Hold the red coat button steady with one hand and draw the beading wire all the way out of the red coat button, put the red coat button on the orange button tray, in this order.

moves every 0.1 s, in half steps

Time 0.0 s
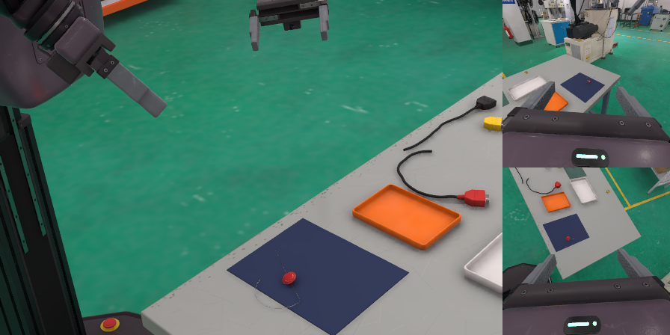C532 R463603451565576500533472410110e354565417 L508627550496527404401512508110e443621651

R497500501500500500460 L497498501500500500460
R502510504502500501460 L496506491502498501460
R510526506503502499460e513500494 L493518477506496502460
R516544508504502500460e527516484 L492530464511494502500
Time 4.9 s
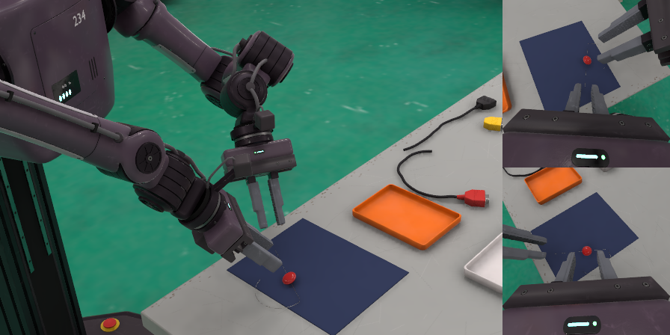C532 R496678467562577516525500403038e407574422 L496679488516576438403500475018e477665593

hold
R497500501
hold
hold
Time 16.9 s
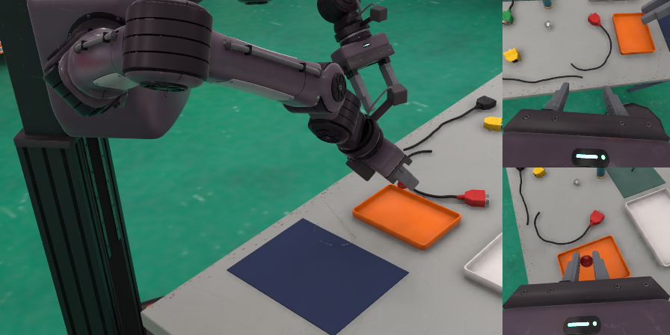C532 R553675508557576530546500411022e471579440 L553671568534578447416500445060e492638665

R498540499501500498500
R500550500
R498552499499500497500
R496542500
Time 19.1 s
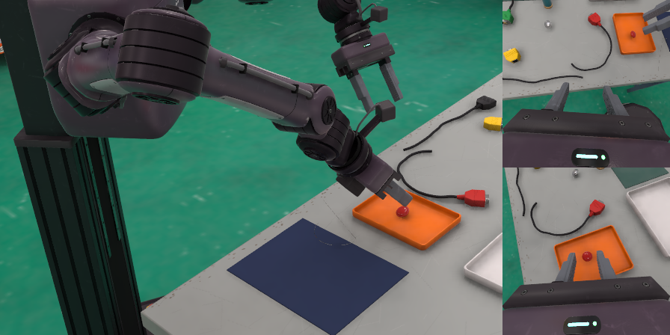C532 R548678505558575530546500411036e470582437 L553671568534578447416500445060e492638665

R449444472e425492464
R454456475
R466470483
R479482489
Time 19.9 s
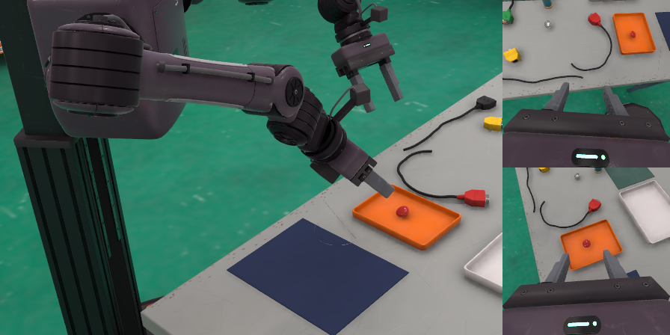C532 R539669500558575530546500411059e453581430 L553671568534578447416500445060e492638665

R497498501
hold
hold
hold
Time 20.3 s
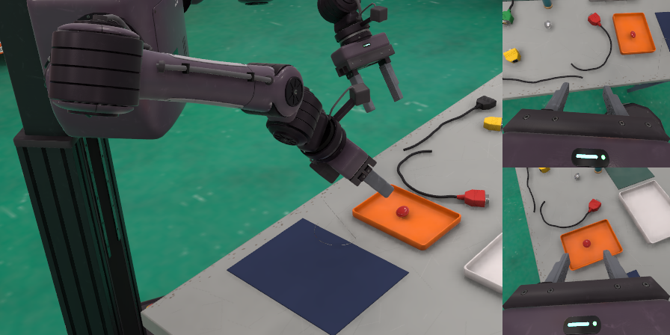C532 R539669500558575530546500411059e453581430 L553671568534578447416500445060e492638665

hold
hold
hold
hold
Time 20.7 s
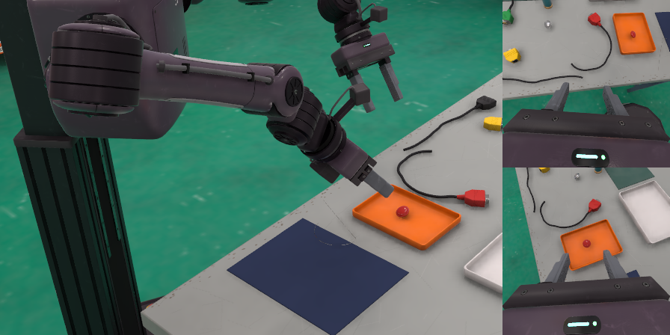C532 R539669500558575530546500411059e453581430 L553671568534578447416500445060e492638665

done
